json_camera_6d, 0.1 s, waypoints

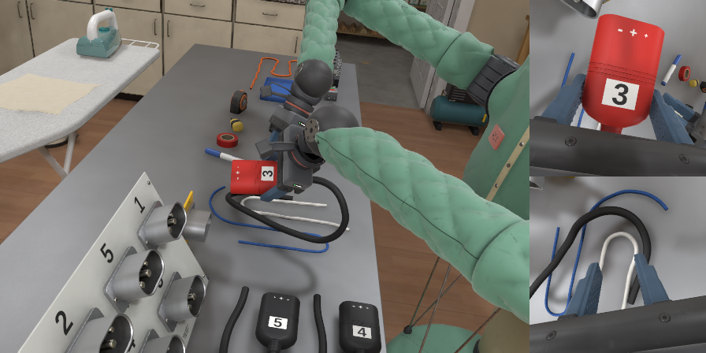R 11 -41 1140, -48 87 14, -35 -33 88, 38. L 7 3 953, -49 36 80, 4 -90 43, 69. Camera 652, 9 -86 -50
{"right": {"position": [0.011, -0.041, 1.140], "rotation": [-0.805, -0.372, -0.462, -0.350, -0.331, 0.876], "gripper": 0.038}, "left": {"position": [0.007, 0.003, 0.953], "rotation": [-0.873, -0.236, -0.426, 0.036, -0.903, 0.427], "gripper": 0.069}}

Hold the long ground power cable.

{"right": {"position": [0.001, -0.036, 1.158], "rotation": [-0.749, -0.318, -0.581, -0.401, -0.480, 0.780], "gripper": 0.038}, "left": {"position": [0.004, 0.016, 0.951], "rotation": [-0.840, -0.445, -0.310, 0.106, -0.695, 0.711], "gripper": 0.060}}
